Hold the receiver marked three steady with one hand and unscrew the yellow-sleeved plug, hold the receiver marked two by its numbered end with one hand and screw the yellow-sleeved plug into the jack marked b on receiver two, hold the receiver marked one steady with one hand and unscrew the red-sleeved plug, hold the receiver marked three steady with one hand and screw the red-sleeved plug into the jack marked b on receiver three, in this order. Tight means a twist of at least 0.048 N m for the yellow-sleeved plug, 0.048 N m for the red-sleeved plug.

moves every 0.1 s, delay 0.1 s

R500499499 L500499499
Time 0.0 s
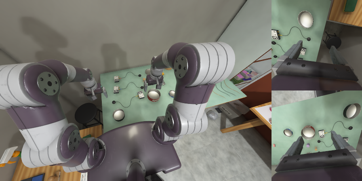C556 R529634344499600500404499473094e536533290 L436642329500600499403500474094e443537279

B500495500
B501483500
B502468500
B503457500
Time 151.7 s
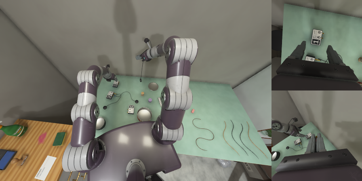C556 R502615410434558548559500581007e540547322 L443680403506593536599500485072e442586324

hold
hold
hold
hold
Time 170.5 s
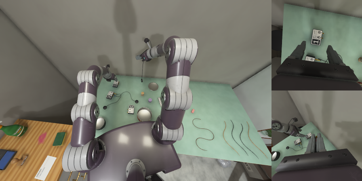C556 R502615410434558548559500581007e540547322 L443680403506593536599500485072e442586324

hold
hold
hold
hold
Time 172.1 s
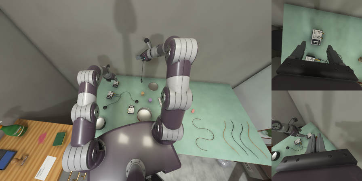C556 R502615410434558548559500581007e540547322 L443680403506593536599500485072e442586324

hold
hold
hold
hold
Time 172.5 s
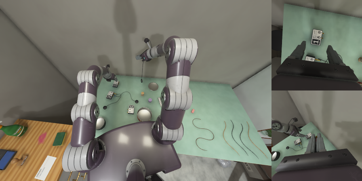C556 R502615410434558548559500581007e540547322 L443680403506593536599500485072e442586324

hold
hold
hold
B499501492
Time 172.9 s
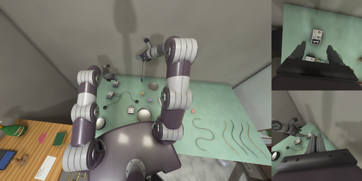C556 R502615410434558548559500581007e540547322 L443680403506593536599500485072e442586324

B496503476
B492506459
R501498497501501501500 B491508449
B491508447
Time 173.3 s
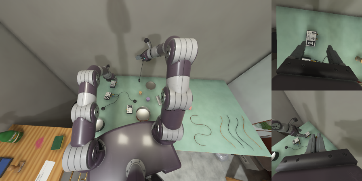C556 R502615409434558548559500581007e540547320 L443680402506593536599499485072e443585323

R499499498500500500500 B492506453
B494504468
B497502485
L499500500500500500500
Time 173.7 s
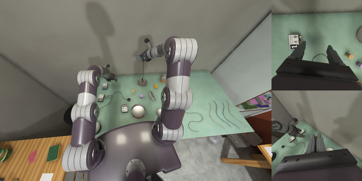C556 R502615410434557549559500581007e539547323 L443680403506593536599500485072e442586325

B500500499
B499501497
B499501494
B499501493
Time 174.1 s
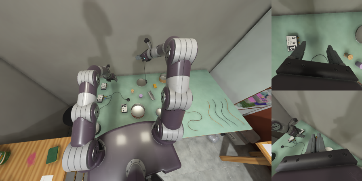C556 R502615410434557548559500581007e540547321 L443680402506593536599500485072e442586324

B498501492
B498501490
B498502488
B498502487
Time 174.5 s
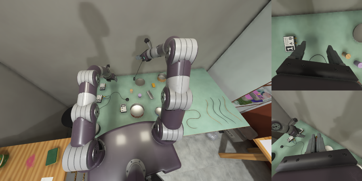C556 R502615410434557549559500581007e540547322 L443680403506593536599500485072e442585324

B498502486
B497502485
B497502485
B497502484
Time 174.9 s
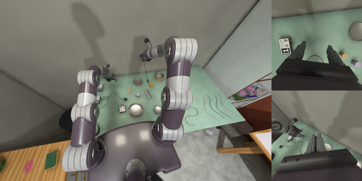C556 R502615410434557549559500581007e540547322 L443680402506593536599500485072e442585324

B497502483
B497502483
B497503483
B497503483
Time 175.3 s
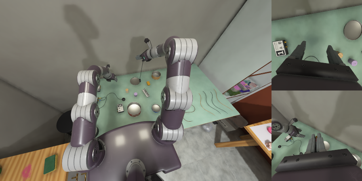C556 R502615410434557549559500581007e540547322 L443680403506593536599500485072e442585324

B497502483
B497502483
L500499499 B497502484
B497502485
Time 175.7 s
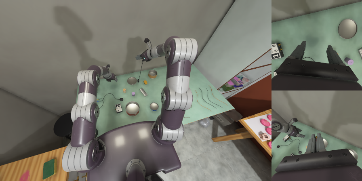C556 R502615410434557549559500581007e540547322 L443680403506593536599500485072e442585324

B497502485
B498502486
B498502487
B498502489
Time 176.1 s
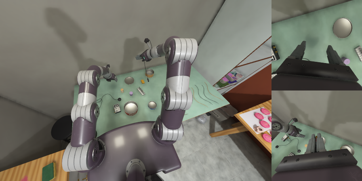C556 R502615410434557549559500581007e540547322 L443680403506593536599500485072e442586325

B498501490
B498501491
B499501493
B499501494
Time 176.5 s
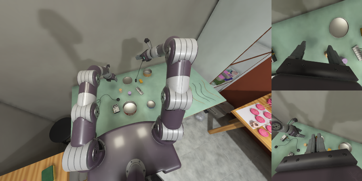C556 R502615410434557549559500581007e540547322 L443680403506593536599500485072e442586324

B499501496
B500500498
hold
hold
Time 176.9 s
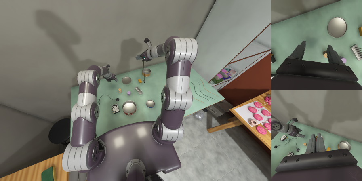C556 R502615410434557549559500581007e540547322 L443680403506593536599500485072e442586325

B499500499
B499501498
B500501498
B500500497
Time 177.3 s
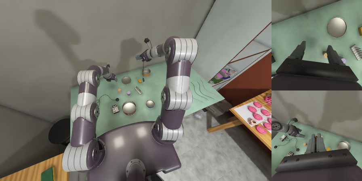C556 R502615410434557549559500581007e540547321 L443680402506593536599500485072e442586324

B499500497
B499501496
B499501495
B499500495
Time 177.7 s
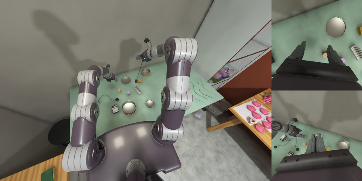C556 R502615410434557549559500581007e540547322 L443680403506593536599500485072e442586324

B499500495
B499501494
B499501494
B499501494
